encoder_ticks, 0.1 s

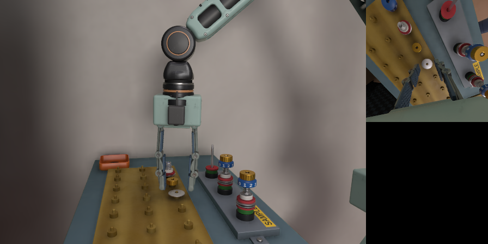R joints 36 26 17 106 -10 49 -89, 468 -179 904, 1 -1 -100, -97 25 -1, 48. Torso joints 304. Base. Camera 568 377 1125, -19 -97 -17, -98 20 1
2457,2348,2245,3253,1929,2604,1035,48,304,0,0,2048

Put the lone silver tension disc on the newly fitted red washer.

2454,2357,2242,3258,1924,2590,1038,48,304,0,0,2048
